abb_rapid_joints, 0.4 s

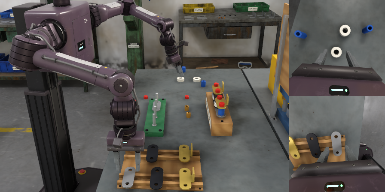R joints 111 67 -130 82 -71 11 4, 477 -480 60, 0 0 -100, -98 -18 0, 51. L joints 100 75 -116 104 -61 -17 -40, 497 417 50, 31 14 -94, 41 -91 0, 62. Torso joints 714. Base. Camera 769 -1267 684, -25 87 -41, 96 26 -4
T_ROB_R: MoveAbsJ [111.1,66.8,-129.6,81.6,-71.0,11.0,3.7], vmax, fine, tool0;
T_ROB_R: g_MoveTo 51.2;
T_ROB_L: MoveAbsJ [99.7,75.3,-115.7,104.1,-60.6,-17.2,-40.1], vmax, fine, tool0;
T_ROB_L: g_MoveTo 61.8;
Set_torso [713.9];
Set_base [0.0,0.0,0.0];

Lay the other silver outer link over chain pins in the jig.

T_ROB_R: MoveAbsJ [106.6,66.5,-127.6,80.4,-68.7,10.1,3.5], vmax, fine, tool0;
